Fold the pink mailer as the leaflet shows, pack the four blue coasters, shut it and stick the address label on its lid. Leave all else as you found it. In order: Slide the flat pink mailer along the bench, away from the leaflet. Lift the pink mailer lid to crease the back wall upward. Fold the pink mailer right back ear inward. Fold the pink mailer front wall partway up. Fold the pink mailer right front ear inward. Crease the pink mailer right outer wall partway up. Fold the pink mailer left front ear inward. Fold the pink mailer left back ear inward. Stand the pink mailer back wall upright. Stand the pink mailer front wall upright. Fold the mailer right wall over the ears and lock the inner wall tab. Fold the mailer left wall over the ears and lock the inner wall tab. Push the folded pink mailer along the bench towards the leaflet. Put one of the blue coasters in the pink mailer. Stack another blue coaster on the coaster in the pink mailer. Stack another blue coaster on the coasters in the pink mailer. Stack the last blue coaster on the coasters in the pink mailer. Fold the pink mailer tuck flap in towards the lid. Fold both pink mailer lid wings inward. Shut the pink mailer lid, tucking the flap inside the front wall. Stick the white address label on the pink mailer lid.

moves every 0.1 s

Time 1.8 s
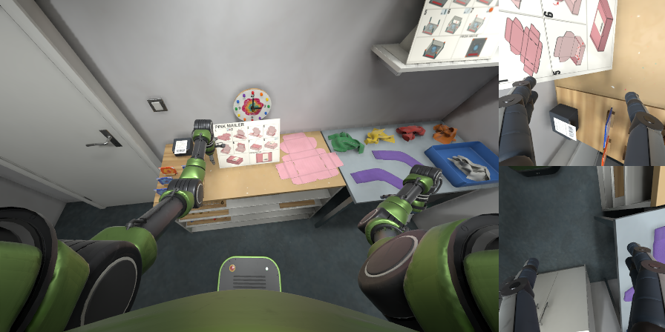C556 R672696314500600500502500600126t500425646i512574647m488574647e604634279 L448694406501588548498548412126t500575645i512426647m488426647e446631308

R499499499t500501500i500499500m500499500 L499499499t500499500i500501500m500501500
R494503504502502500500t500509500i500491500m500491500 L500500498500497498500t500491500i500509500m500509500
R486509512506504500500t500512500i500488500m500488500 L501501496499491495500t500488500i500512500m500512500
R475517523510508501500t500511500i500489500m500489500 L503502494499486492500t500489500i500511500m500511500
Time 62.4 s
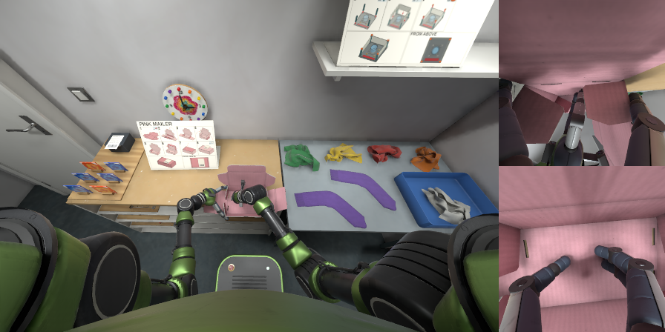C556 R493716339506595530600494498040t500474643i512527646m488536645e553656249 L473716338581557509499485599126t500579644i512412639m488403633e448656237

hold
Rt500497502m500495501 Lt500495502i500510505
Lt500483506i500515507m500512506
Ri500501500 Lt500472508i500521508m500514506
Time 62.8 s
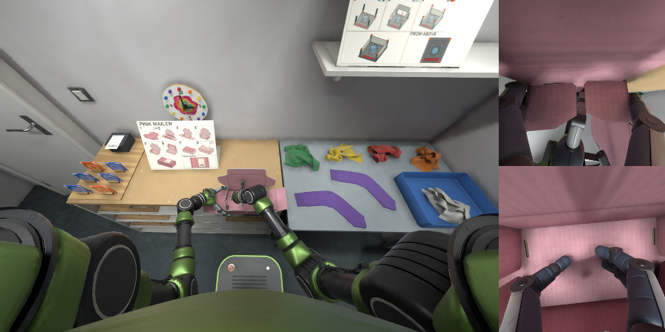C556 R493716339506595530600494498040t500475644i512528646m488537645e553656249 L473715338581558509500486599126t500576645i512421644m488420643e448656237

Rt500496501 Lt500465508i500528508m500518507
Li500530508
Lt500471507i500531509m500515506
Rt500497502 Li500532509
Ri500499500m500494501 L504500500m500514506
Rt500498502
Rt500498501 L504499500500501500500t500471507m500513505
Rt500497501 L504498500499501500500
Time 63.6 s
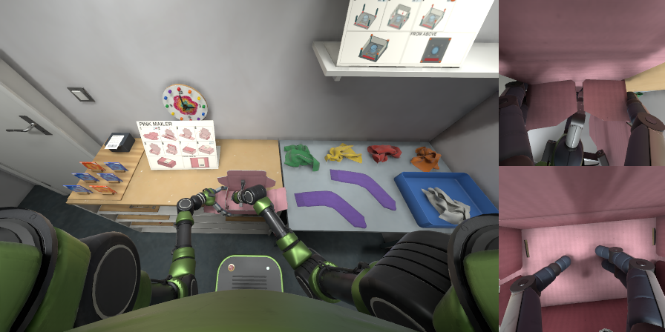C556 R493716339506595530600494498040t500475644i512528646m488537646e553656249 L473715338581558509499486599126t500573646i512421643m488421644e449656237

Rm500494501 Lt500470507i500533509m500511505
Rt500496502i500501500 L504497500498500501500
L503497500
L503496500t500469507m500510504
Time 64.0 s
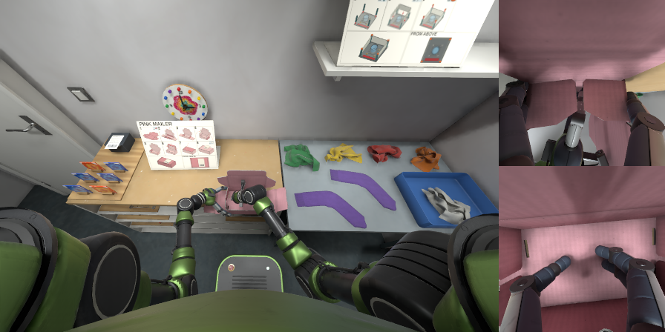C556 R493716339506595530600494498040t500475644i512528646m488537646e553656249 L473715337581558508499487599126t500573646i512421644m488420644e449656237

L503496500497501500500
L503495500m500509504
hold
hold
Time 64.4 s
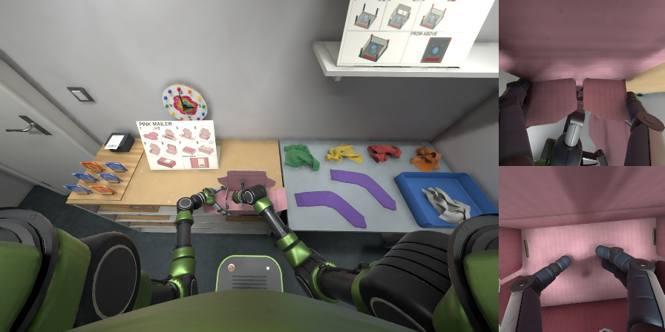C556 R493716338506595530600494498040t500475644i512528646m488537646e553656249 L473715337581558507499488599126t500573646i512421644m488420643e448656237

hold
Rt500502500i500495499m500490500 L502499500t500468506i500534508
R504511498t500510497i500489497m500484498 L501502500
R504499495t500518494i500483495m500477497 L500502500
R505483493501500501500t500518494i500485496m500477497
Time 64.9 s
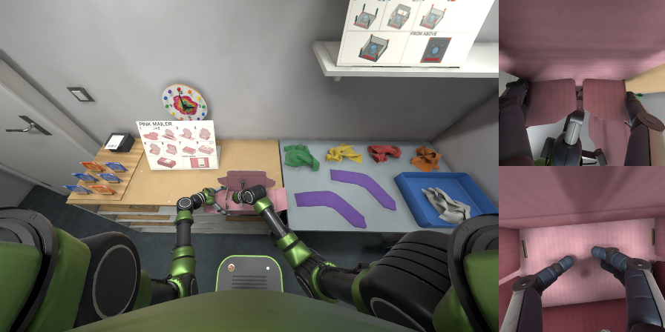C556 R494716338507595529600493498025t500483641i512519644m488532645e553656249 L473715337581558507499489599126t500572646i512421644m488419643e448656237

R506462496506501506500t500513496i500488497m500478497 Li500536509m500511505
R510443503511501510500t500509498i500491499m500487498
R515435508516501513500t500485508i500510505m500505504
R514433513517500514500t500483508
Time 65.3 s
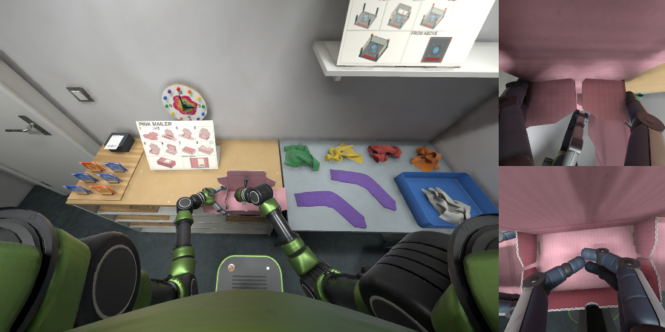C556 R496701338499593538600502497000t500494639i512509643m488512643e557656242 L473715337581558507499489599126t500572646i512420644m488419643e448656237

R507446515514500511500
R502466511m500504501 Lt500468506i500538509
hold
Rt500499500
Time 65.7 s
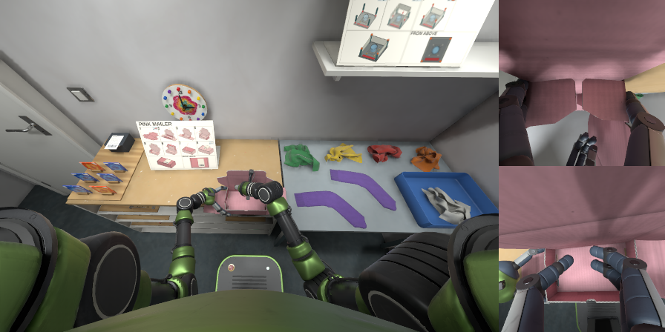C556 R497687342490587549599512498024t500479645i512520647m488520647e558656239 L472715337581558507499489599126t500571646i512420644m488419643e448656237

hold
L500499499500500500500
hold
Lt500467506i500539509m500511505
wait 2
R503503496 L501500499
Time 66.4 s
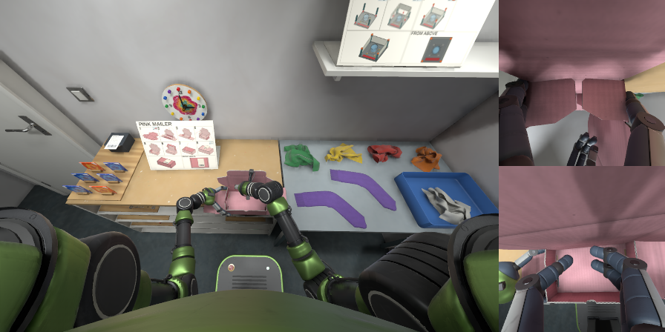C556 R497687342491587549599512498025t500478645i512520647m488521647e558656239 L473715337581558507499489599126t500571646i512420643m488419643e448656237

R504504495 L501501498499500501500
R497492505500500501500
R489476519502500502500
R487473535 Li500541509
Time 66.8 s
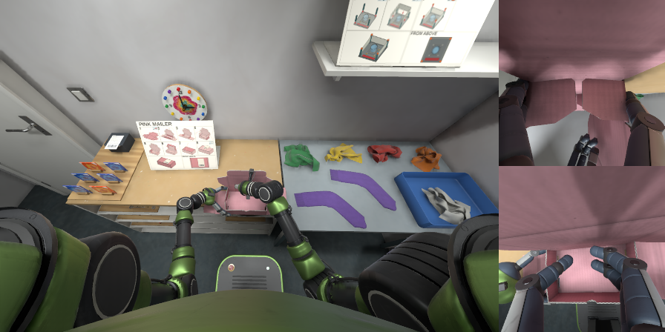C556 R497685344490586549599513498025t500478645i512520647m488521647e557656241 L473715337581558507499489599126t500571646i512420644m488419643e448656237

R494483540
R509494522
R524500496 Li500540509
R537502473500497500500
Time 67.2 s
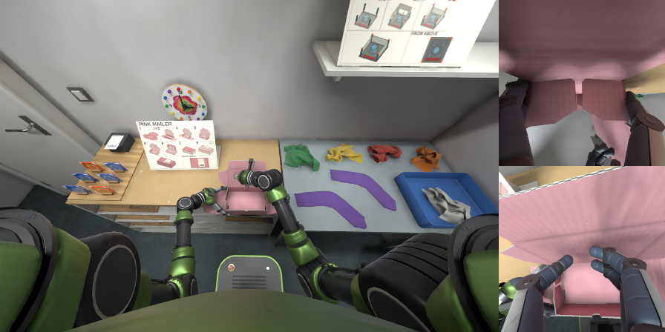C556 R498681352489586550599514498024t500478645i512519646m488521647e555656246 L473715337581558507499490599126t500571646i512420644m488419643e448656236

R545502463500494500500i500503500
R547502471500488500500i500503501 Li500542509
R547501483500482500500 L500501499499501500500
R546501495500478500500i500500501
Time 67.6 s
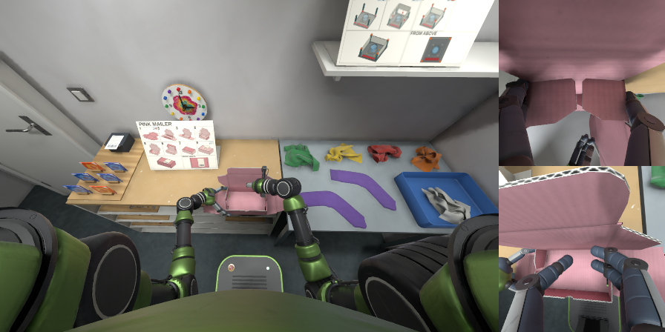C556 R512682343483586549599514509026t500478645i512522647m488521647e558656236 L473715337581558507499489599126t500572646i512421644m488419643e448656237

R544501503500478500500i500499500 Li500540509
R537501515500485500500
R528500522500492500500
R520500509
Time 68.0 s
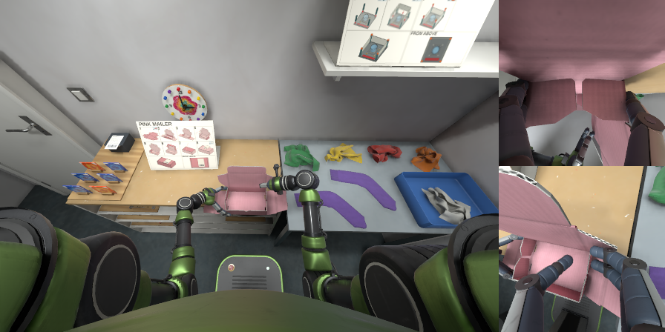C556 R525682346474585545595514528025t500478645i512520647m488521647e556656242 L473715337581558506500489599126t500571646i512421644m488419643e448656237

R516499487
R521499466499500500500i500502500
R530498457499502503500i500503500
R543502466498505509500i500502500
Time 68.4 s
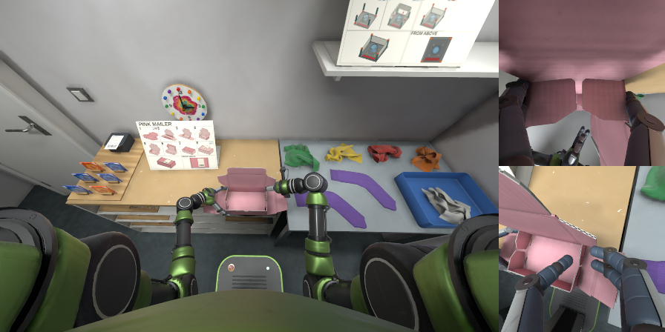C556 R532682339473586544595515528025t500478645i512521646m488521647e555656236 L473715337581558507500489599126t500571646i512421644m488419643e448656237

R552508480497508515500 Li500542509
R555516488496510519500
R552524488496511521500
R544531485497511522500 Li500541509
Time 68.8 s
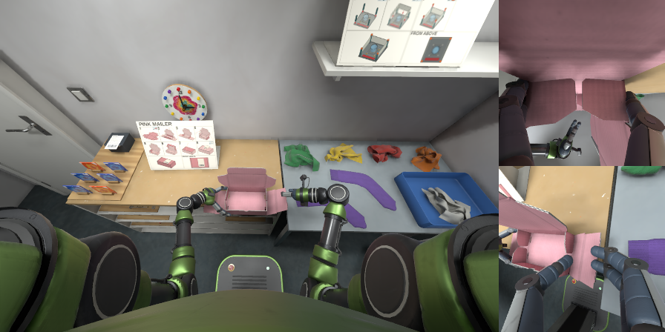C556 R549686333461581544592534518026t500478645i512521646m488521647e551656233 L473715337581558506500489599126t500571646i512421644m488419643e448656237

R535536483497512522500i500499500
R525540483498512522500
R516543484498512521500
R507542488499511519500
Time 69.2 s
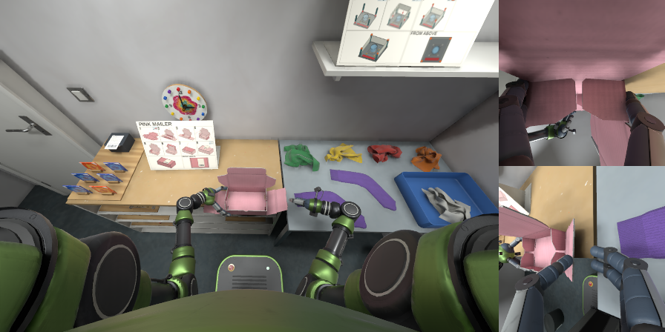C556 R559698328447570549581558506025t500478645i512521646m488521647e549656235 L472715337581558506500489599126t500571646i512421644m488419643e448656237

R501537491499509516500
R498525495499506511500
hold
hold
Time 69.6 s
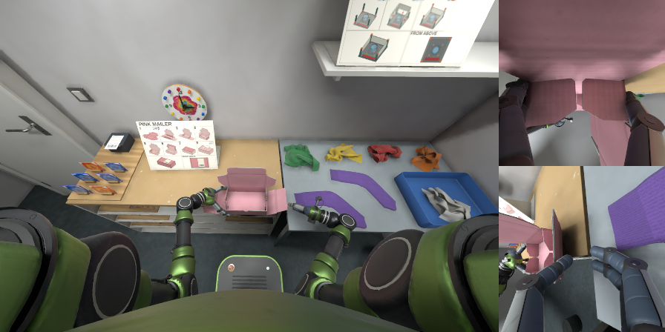C556 R558708326441561553572570499025t500478645i512521646m488521647e549656236 L472715337581558506500489599126t500571646i512421644m488419643e448656237

hold
hold
R500487504501497495500
R499474508502495491500
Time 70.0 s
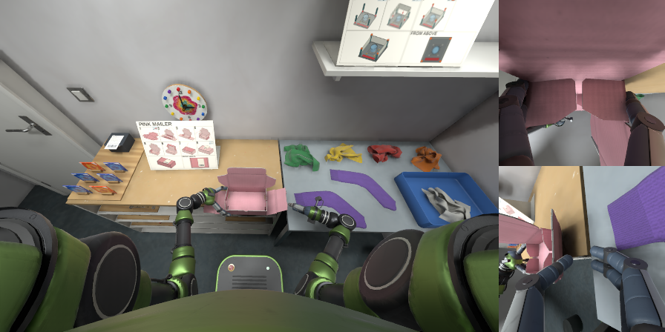C556 R558708326442562552572569499025t500478645i512521646m488521647e549656236 L472715337581558506500489599126t500571646i512421644m488419643e448656237

R494461511504492485500
R487457511504490482500
R477459510504489480500
R468463509504490480500
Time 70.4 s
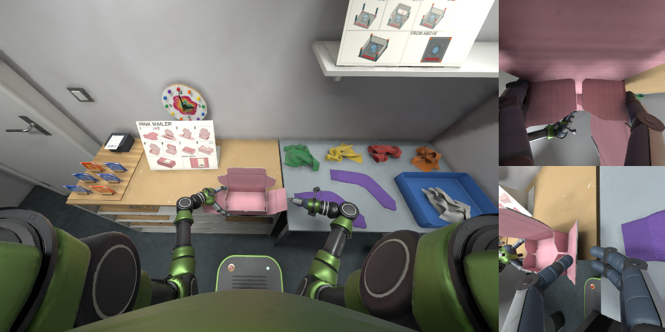C556 R555695330449571549584554509025t500478645i512521646m488521647e549655234 L472715337581558506500489599126t500571646i512421644m488419643e448656237

R460470509503490480500
R455476509503489480500
R451482511503488480500
R450487513503488481500
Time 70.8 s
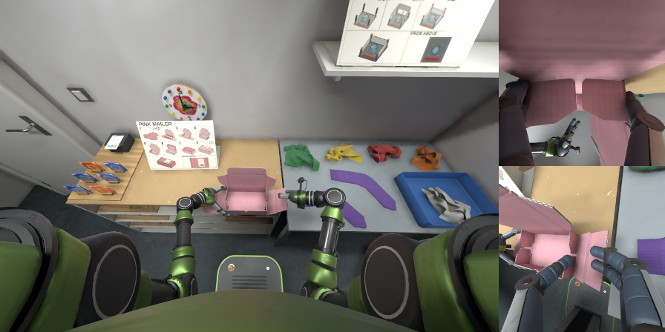C556 R542686333462580546592532522025t500478645i512521646m488521647e551655230 L473715337581558506500489599126t500571646i512421644m488419643e448656237

R455492520502488483500
R463496527501490486500
R477500537500493491500
R489503543
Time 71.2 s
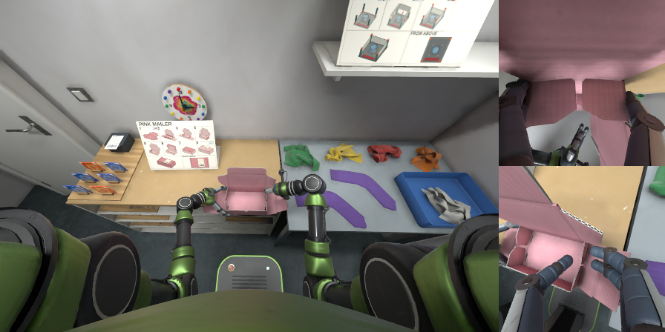C556 R529685340471585543593516532025t500478645i512521646m488521647e556656239 L473715337581558506500489599126t500571646i512421644m488419643e448656237

R497506544
R499508537i500501500
R502503510
R505497480
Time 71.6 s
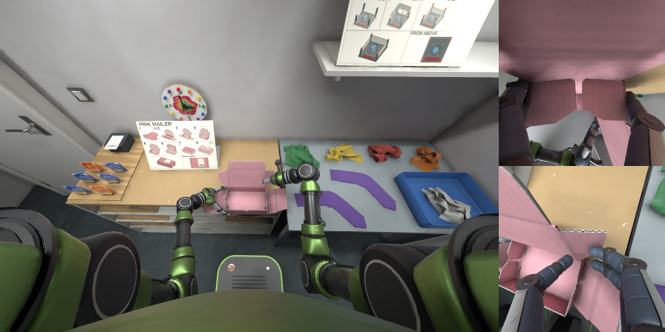C556 R528687353471586542593514534024t500478645i512519646m488521647e556656251 L472715337581558507499490599126t500572646i512421644m488419643e448656236

R511492454i500503501
R516492445501500501500i500503501
R529495453500503505500i500503501
R541501466500506509500i500501500
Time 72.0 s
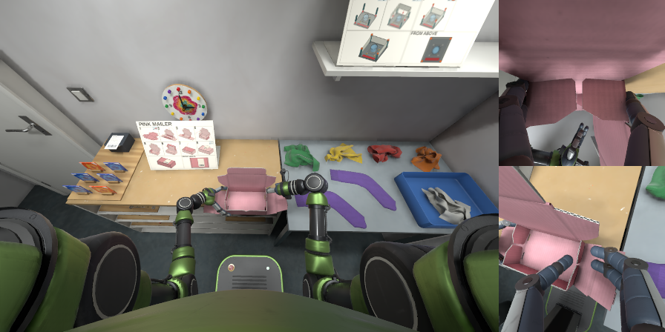C556 R533685338471585543593515533026t500478645i512521647m488521647e555656236 L473715337581558507499489599126t500572646i512421644m488419643e448656237

R550508479499509514500i500499500
R552514485499511517500i500499500
R549518487498512519500
R544522487497512520500
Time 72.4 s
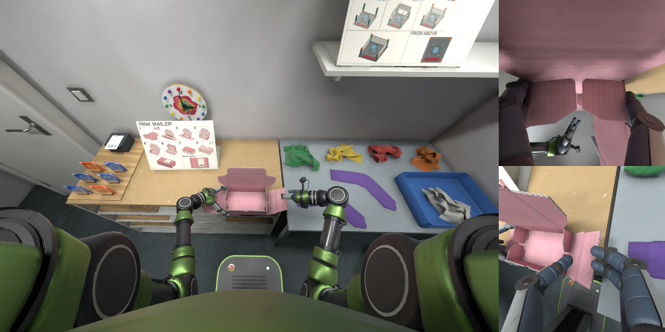C556 R549688332460579546592532523025t500478645i512521647m488521647e551655232 L472715337581558507500489599126t500571646i512421644m488419643e448656237

R537525487497512520500
R530528487496512520500
R520532486496512520500
R511534487496511520500
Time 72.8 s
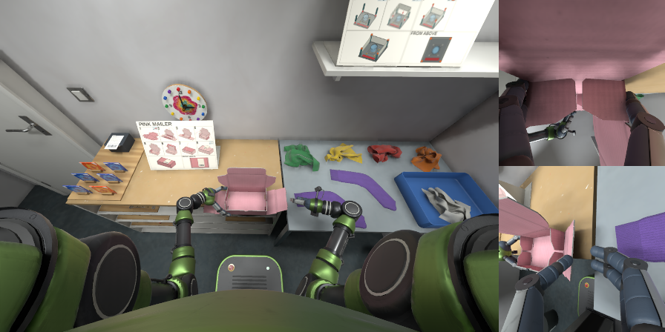C556 R560697328449570549584554509025t500478645i512521647m488521647e549656235 L472715337581558507500489599126t500572646i512421644m488419643e448656237

R501534489497510518500
R494531491497509515500
R493521494498506509500
hold
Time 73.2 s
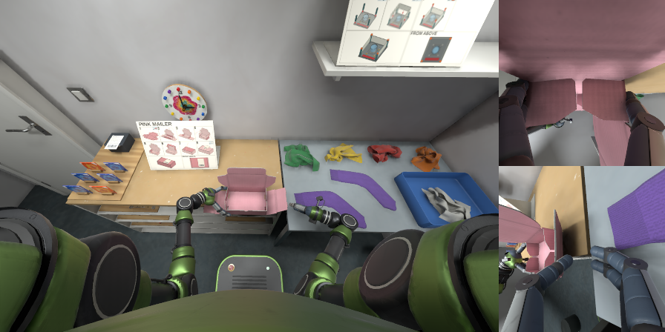C556 R559707325442562553572569499025t500478645i512521647m488521647e549656236 L472715337581558507500489599126t500572646i512421644m488419643e448656237

hold
hold
hold
R489504501499499502500
R479507502498498505500
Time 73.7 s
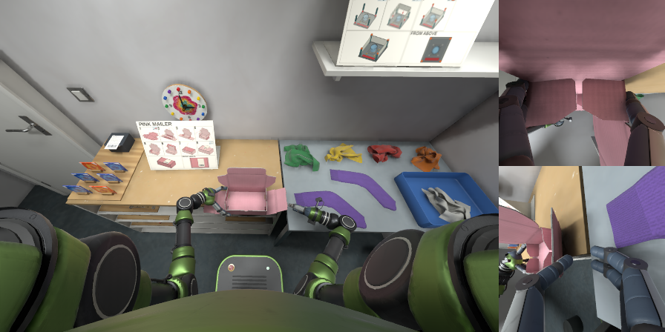C556 R558708325442561553571570498025t500478645i512521647m488521647e549656236 L472715337581558507500489599126t500572646i512421644m488419643e448656237

R468505503498497508500
R463498503497497511500
R461490503497496513500
R462485503497495514500
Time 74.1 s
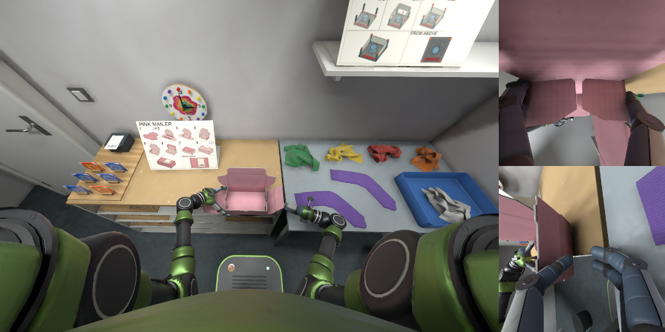C556 R547708326433556549563577498025t500478645i512521647m488521647e550656234 L472715337581558507500489599126t500572646i512421644m488419643e448656237

R462485503497494513500
R461488504496493512500
R460493505496493509500
R462498506496494505500
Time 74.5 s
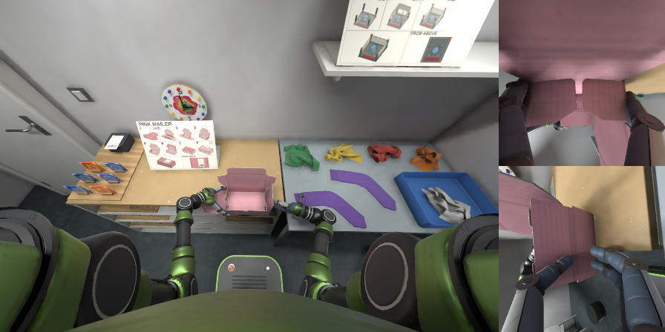C556 R534704327423548541552585499025t500479645i512521647m488521647e551656234 L472715337581558507500489599126t500572646i512421644m488419643e448656237

R471503506497496497500
R481506506498497491500t500498501 L501501499
R489507504499499490500t500496502
Rt500496502
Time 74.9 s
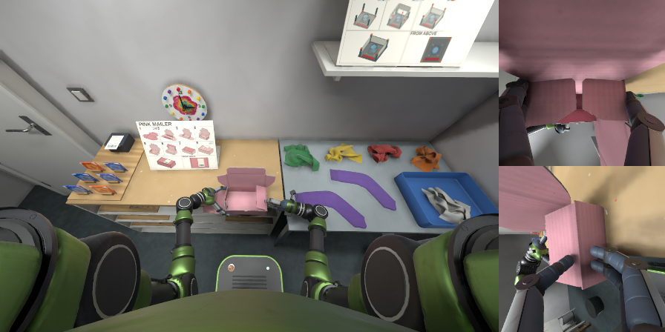C556 R526705329423553536557582499024t500479645i512521647m488521647e553656234 L472715337581558507500489599126t500572646i512421644m488419643e448656237

Rt500497501
Rt500498501
hold
hold
